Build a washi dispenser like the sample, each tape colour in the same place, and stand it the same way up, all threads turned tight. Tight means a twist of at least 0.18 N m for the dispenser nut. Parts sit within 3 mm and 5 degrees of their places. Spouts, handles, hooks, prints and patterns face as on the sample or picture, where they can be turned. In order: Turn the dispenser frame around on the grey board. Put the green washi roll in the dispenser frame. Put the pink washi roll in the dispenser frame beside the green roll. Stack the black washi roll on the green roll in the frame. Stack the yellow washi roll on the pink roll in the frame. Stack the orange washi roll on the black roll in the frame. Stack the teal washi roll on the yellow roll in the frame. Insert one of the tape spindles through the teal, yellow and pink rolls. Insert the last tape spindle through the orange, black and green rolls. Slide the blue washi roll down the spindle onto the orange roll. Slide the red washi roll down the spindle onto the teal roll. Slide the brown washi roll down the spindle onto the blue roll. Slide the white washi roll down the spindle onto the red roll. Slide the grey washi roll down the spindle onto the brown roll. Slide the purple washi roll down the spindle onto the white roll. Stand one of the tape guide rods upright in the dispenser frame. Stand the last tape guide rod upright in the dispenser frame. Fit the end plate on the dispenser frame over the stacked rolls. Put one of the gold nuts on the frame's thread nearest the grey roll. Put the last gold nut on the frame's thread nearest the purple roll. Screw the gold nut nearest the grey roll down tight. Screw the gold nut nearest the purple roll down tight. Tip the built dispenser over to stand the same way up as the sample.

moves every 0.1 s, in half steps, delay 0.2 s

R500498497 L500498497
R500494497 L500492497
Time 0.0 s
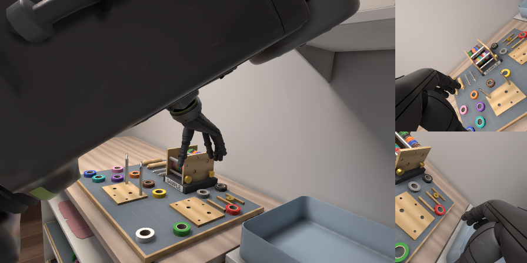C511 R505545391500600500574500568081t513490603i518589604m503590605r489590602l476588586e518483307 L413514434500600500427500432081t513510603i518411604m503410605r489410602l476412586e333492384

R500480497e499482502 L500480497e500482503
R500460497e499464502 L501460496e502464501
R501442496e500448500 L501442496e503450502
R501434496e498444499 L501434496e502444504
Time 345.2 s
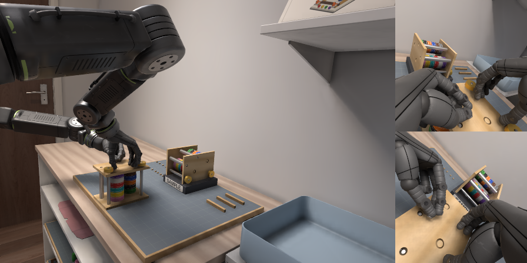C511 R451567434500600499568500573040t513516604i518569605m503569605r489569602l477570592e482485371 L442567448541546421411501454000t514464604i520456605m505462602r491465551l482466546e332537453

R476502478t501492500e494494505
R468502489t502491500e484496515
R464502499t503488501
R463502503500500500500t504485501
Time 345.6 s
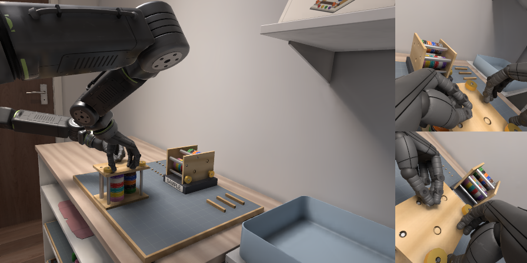C511 R449567430500600500568500573037t510519603i518569605m503569605r489569602l477570592e482484370 L442567448541546421411501454000t514464604i520456605m505463602r491465551l482466546e332537453

R466500503t506485501
R471500492t507486500
R475500480t508487500
R482500480t508488500
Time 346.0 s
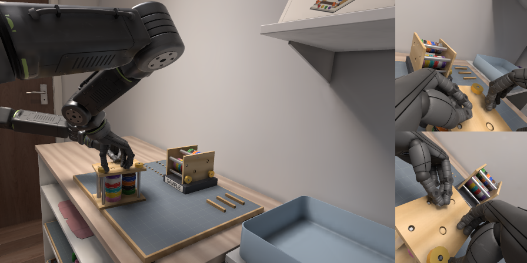C511 R444567430500600500568500573043t509513604i518569605m503569605r489569602l477570592e480485373 L442567447541546421411500454000t514464604i520456605m505465601r491465551l482466546e332536453

Rt506494500
Rt499505500
Rt496508500
Rt496508500
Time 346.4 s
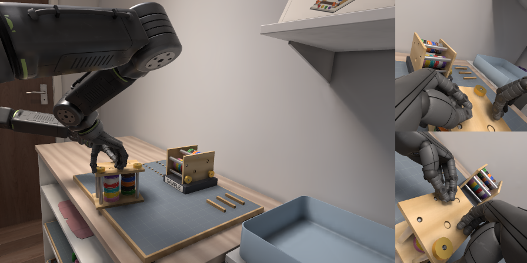C511 R442566427500600500568500573055t517501604i518569605m503569605r489569602l477570592e480485373 L441567447541546421411500454000t514464604i520456605m505464601r491465551l482466546e332537453

hold
R500496500t499505500i500496500m500496500r500496500l500497500
R500492500t500505500i500497500m500499500
R502484501t501520497i499490499m500495499
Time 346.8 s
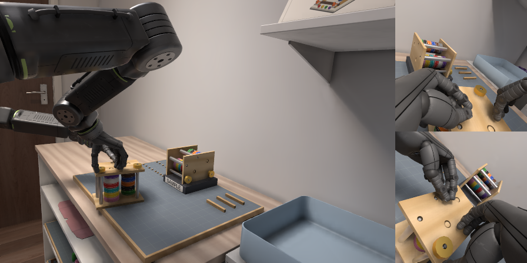C511 R442566427500600500568500573047t513509604i518568605m503569605r489569602l477570592e480485373 L441567447541546421411500454000t514464604i520456605m505464601r491465551l482466546e332537453

R502478501500498500500t500501500i500499500m500499500 Lt500495498
R500478503500492500500t501515497i500491499m500494499
R499486502500484500500t500493501i500503500m500500501 Lt500495499
R499494502500472500500
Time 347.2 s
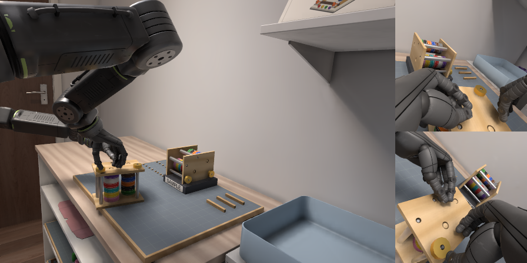C511 R442564427500600500568500574031t513519604i517562605m503565605r490565602l477567592e480483372 L441567447541546421411500454000t514464604i520456605m505464601r491465551l482466546e332537453

R497498500500462500500i500505501e514486481
R498500499500454500500m500501500
R498500499500450500500
R498502499499448502500
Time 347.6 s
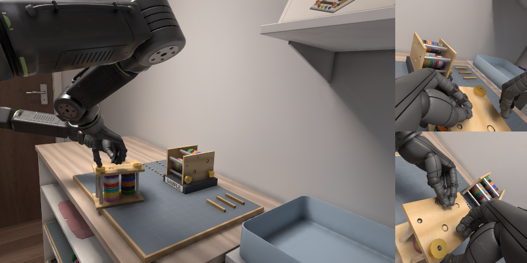C511 R441562427500600500556500583037t513515604i517564605m503564606r489565602l477567592e482481369 L441567447541546421411500454000t514464604i520456605m505464601r491465551l482466546e332537453

R497500500499448502500
R497500500500448500500e516488475
R497500500500448500500
R497502500500448500500
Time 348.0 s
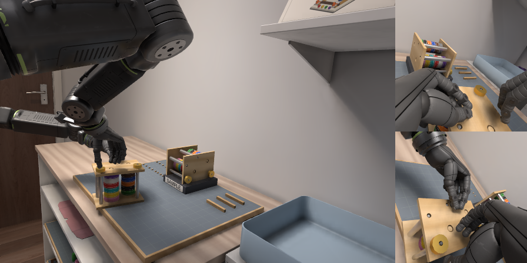C511 R441562427500600500530500595038t513514604i518564606m503565605r489565602l477567592e486480365 L441567447541546421411500454000t514464604i520456605m505465601r491465551l482466546e332537453

R499500502502448501500
R499502502502448501500
R499502502499450502500
R497502500499450502500e491468496
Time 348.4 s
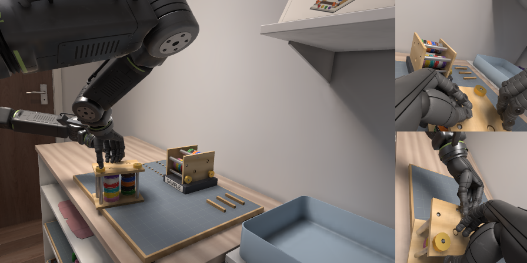C511 R440563427501600500502500600038t513514604i518564606m503565605r489565602l477567592e488478361 L441567447541546421411500454000t514464604i520456605m505464601r491465551l482466546e332537453

R497500500500448500500
R497500500500448500500
R497500500500448500500
R497500500499448502500
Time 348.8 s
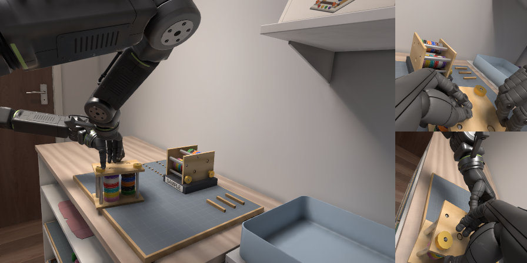C511 R440563427500600500474500596038t513514604i518564606m503565605r489565602l477567592e486473361 L442567447541546421411500454000t514464604i520456605m505465601r491465551l482466546e332537453

R496500502502450501500
R498498503502452501500e434450533
R499500502500456500500e458474524
R498500499497458500500
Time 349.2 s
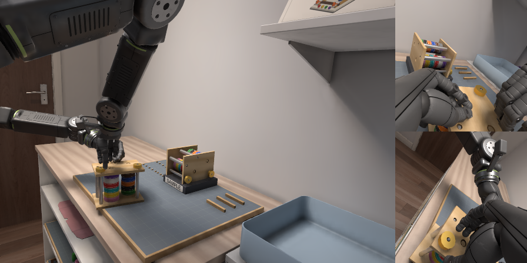C511 R439563427500600500447500585038t513514604i518564606m503565605r489565602l477567592e476464366 L441567447541546421411500454000t514463604i520456605m505464601r491465551l482466546e332537453

R500502497496458499500e492504511 Lt500496498
R500502497498456499500
R498502499500452500500
R498502499500450500500e509524509
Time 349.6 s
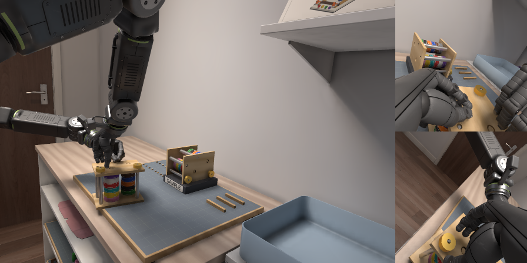C511 R438563427500600500429500570038t513514604i518564606m503565605r489565602l477567592e473463368 L441567447541546421411500454000t514463604i520456605m505464601r491465551l482466546e332536453

R497502500500448500500e513528507
R499502502500448500500e518536506
R499502502500448500500e520540507
R499502502500448500500e521544505
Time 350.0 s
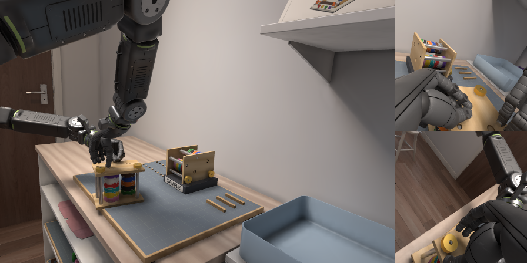C511 R438563427500600500412500548038t513514604i518564606m503565605r489565602l477567592e475467369 L441567448541546421411500454000t514464604i520456605m505465601r491465551l482466546e332537453

R497502500500448500500e521548505
R497502500500448500500e520552507
R498502499500452500500e517550507
R500502500500454500500e513548509
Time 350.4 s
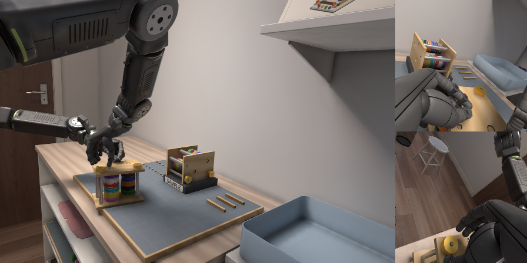C511 R437563427500600500402500521038t513514604i518564606m503565605r489565602l477567592e478474370 L442567448541546421411500454000t514464604i520456605m505465601r491465551l482466546e332537453

R500502500500464500500
R499504502500474500500e505532506
R499512502
R500520500e508532503
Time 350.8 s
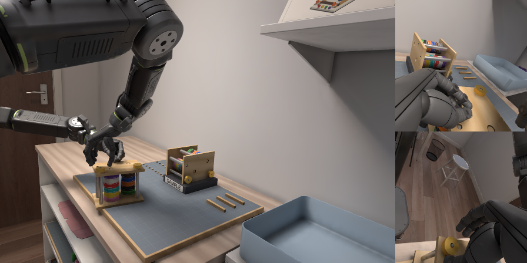C511 R437563427500600500400500497038t513514604i518564606m503565605r489565602l477567592e480480372 L442567448541546421411500454000t514464604i520456605m505465601r491465551l482466546e332536453

R502522501e509530501
R502520501e510530500
R502514501
hold
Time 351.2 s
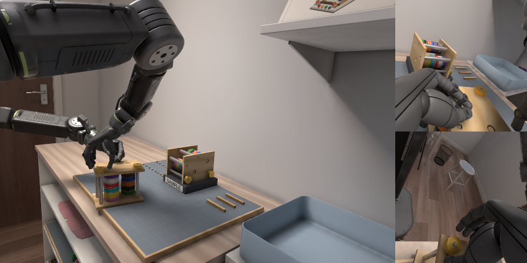C511 R437566427500600500400500493038t513514604i518564606m503565605r489565602l477567592e481485372 L442567448541546421411500454000t514464604i520456605m505465601r491465551l482466546e332536453

hold
hold
Rt500501500i500498500m500499500r500499500
Rt500507500i500493500m500493500r500493500l500495500
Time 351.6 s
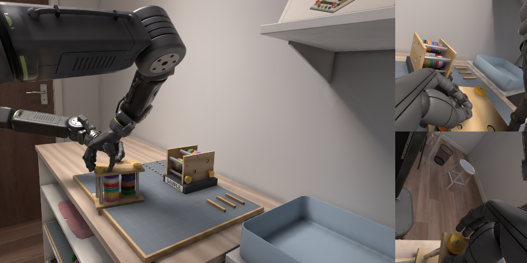C511 R437567427500600500400500493038t513514604i518564606m503565605r489565602l477567592e481486372 L442567448541546421411500454000t514464604i520456605m505465601r491465551l482466546e332536453

Rt500512500i500487500m500488500r500488500l500490500
Rt500511500m500488500r500488500l500490500
Rt500503500m500494499r500495500l500491500
Rt500501499m500500499r500494500
Rt501511496i500491497m500498498l500494500
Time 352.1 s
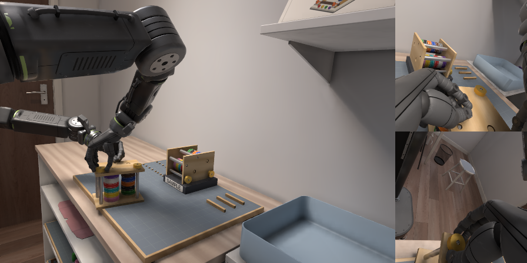C511 R437567427500600500400500493020t513522605i518555606m503554606r489553602l477557592e481486372 L442567448541546421411500454000t514464604i520456605m505465601r491465551l482466546e332536453

Rt502520493i499487495m500496498
Rt502523492i499486495m500495498
R504500498498492499500i499485495
R510500497498484499500i499484495m501494499r500499500l500499500e506522499
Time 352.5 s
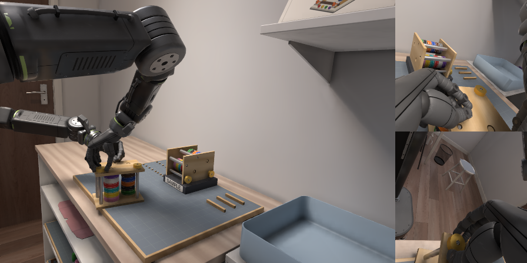C511 R437567427500600500400500493018t512524604i518555606m503554605r489549602l477551592e481486372 L442567448541546421411500454000t514464604i520456605m505465601r491465551l482466546e332536453

R514500498498478499500t503521492m501494498e508534499
R520500497500474500500e510536497
R525500496500474500500e506528499
R528500496500472500500t503519493i500481493m501492497e502522501
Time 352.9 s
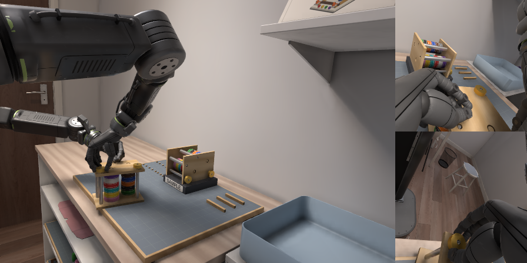C511 R437567427500600500401500485017t512526603i517556606m503555605r489548602l477550592e482490372 L441567448541546421411500454000t514464604i520456605m505464601r491465551l482466546e332537453

R527500497500474500500
R527500500498472499500
R526500502498472499500
R526500502500472500500
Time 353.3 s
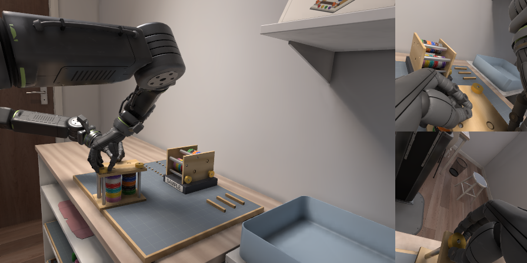C511 R440567426500600500404500471017t512526603i517557606m503555605r489548602l477550592e482494373 L441567447541546421411501454000t514463604i520456605m505462603r491465551l482466546e332537453

R526500502501472498500e487498511
R528500503501474498500e485496514
hold
R513500502
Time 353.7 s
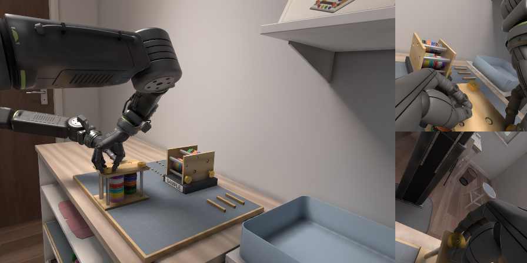C511 R443567426499600500410499457017t513526603i517557606m503555605r489548602l477550592e480494375 L442567447541546421411501454000t515463604i520455605m505460604r491465551l482466546e332537453

R508500503500498500500t502518494m500491497
hold
hold
Rt501516494i500482494m501493497
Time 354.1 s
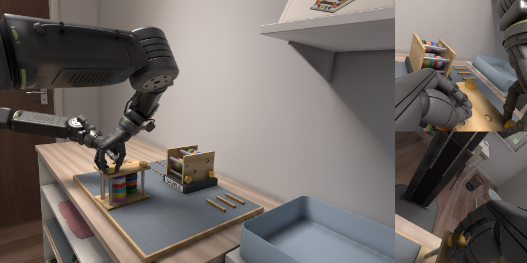C511 R445567426499600500413499452017t513526604i517557606m503555605r489548602l477550592e479494375 L442567447541546421411501454000t515463604i520455605m506459604r491465551l482466546e332537453

Rt501507498i500492498m501497499 Li500502499
Rt500499500i499500500m500501500
Ri499501500r500501500l500501500
Rt500498500i500501500m500501500r500502500l500502500
Rt500497500i500501500m500501500r500503500l500503500
